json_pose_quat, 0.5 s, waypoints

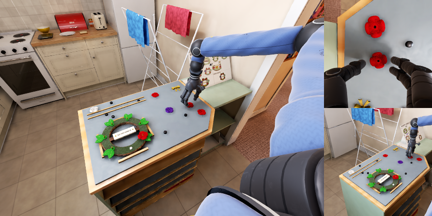R 693 -582 58, 0 0 -100, -11 99 0, 65, tips 0 -45 176, 15 43 178, -15 43 178. Base. Camera 129 -49 682, 65 -35 -68, -48 -88 0
{"arm": {"position": [0.693, -0.582, 0.058], "rotation": [0.001, 0.055, -0.998, -0.001], "gripper": 0.065, "thumb": [0.000, -0.045, 0.176], "index": [0.015, 0.043, 0.178], "middle": [-0.015, 0.043, 0.178]}, "base": [0.000, 0.000, 0.000]}

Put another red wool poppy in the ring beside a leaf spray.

{"arm": {"position": [0.694, -0.583, 0.050], "rotation": [-0.001, 0.055, -0.998, 0.003], "gripper": 0.060, "thumb": [0.000, -0.040, 0.176], "index": [0.015, 0.038, 0.178], "middle": [-0.015, 0.038, 0.178]}}
